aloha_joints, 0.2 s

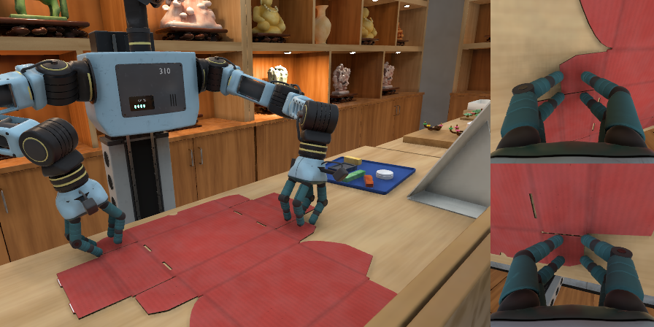R joints 63 74 -77 117 -90 73 -53, 401 -251 20, -2 26 -97, 5 -96 -26, 24, tips 19 -20 131, 19 20 131, -19 20 131, -19 -20 131. L joints 69 26 -70 66 -100 81 -52, 583 122 20, 2 -26 -97, 5 -96 26, 24, tips 19 20 131, 19 -20 131, -19 -20 131, -19 20 131. Torso joints 615. Base. Camera 1047 -365 342, -77 57 -28, 60 80 -4
[1.199, 0.462, -1.218, 1.144, -1.744, 1.422, -0.909, 0.21, 0.019, 0.020, 0.131, 0.019, -0.020, 0.131, -0.019, -0.020, 0.131, -0.019, 0.020, 0.131, 1.100, 1.291, -1.339, 2.044, -1.578, 1.267, -0.922, 0.22, 0.019, -0.020, 0.131, 0.019, 0.020, 0.131, -0.019, 0.020, 0.131, -0.019, -0.020, 0.131, 0.615, 0.000, 0.000, 0.000]

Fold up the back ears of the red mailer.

[1.191, 0.503, -1.213, 1.159, -1.730, 1.427, -0.952, 0.22, 0.019, 0.020, 0.131, 0.019, -0.020, 0.131, -0.019, -0.020, 0.131, -0.019, 0.020, 0.131, 1.096, 1.250, -1.346, 2.085, -1.619, 1.263, -0.819, 0.21, 0.019, -0.021, 0.131, 0.019, 0.020, 0.131, -0.019, 0.020, 0.131, -0.019, -0.020, 0.131, 0.615, 0.000, 0.000, 0.000]
